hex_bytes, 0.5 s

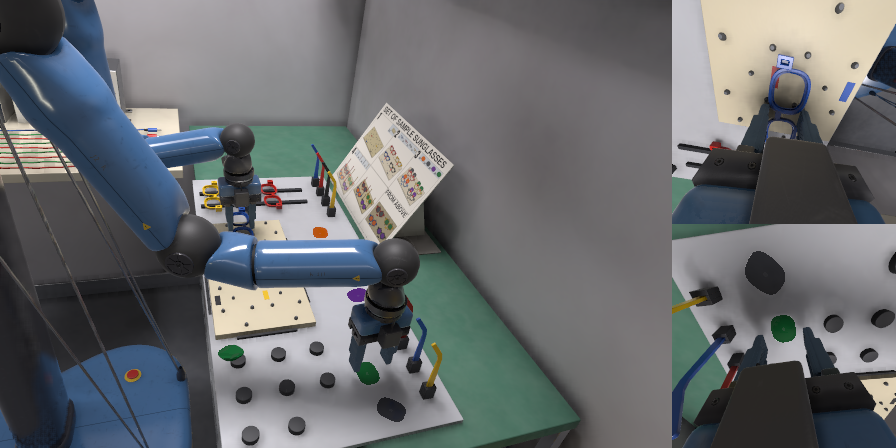R 147 648 563, 0 100 1, -93 0 -37, 53. L -155 649 954, 4 100 2, -95 5 -30, 42. Base. Camera 1503, 7 54 84, 99 -13 0

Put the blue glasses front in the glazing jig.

8008008008008008006FA9F39EF7E9800800800AA0800800800
